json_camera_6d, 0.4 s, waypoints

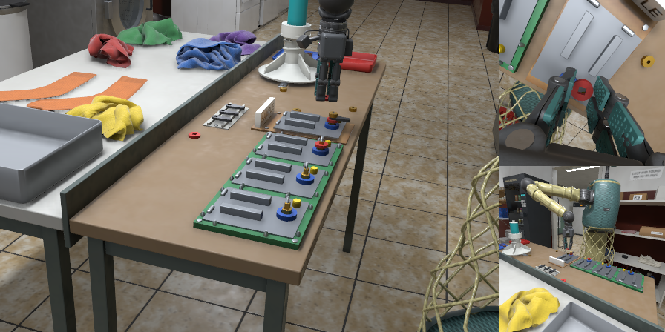R 188 -182 1400, -4 90 43, 0 -43 90, 26. Camera 515, 5 -90 -42
{"arm": {"position": [0.188, -0.182, 1.400], "rotation": [-0.999, -0.042, -0.015, 0.004, -0.429, 0.903], "gripper": 0.026}}

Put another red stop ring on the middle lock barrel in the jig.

{"arm": {"position": [0.156, -0.123, 1.271], "rotation": [-0.988, -0.102, 0.118, 0.149, -0.411, 0.899], "gripper": 0.000}}
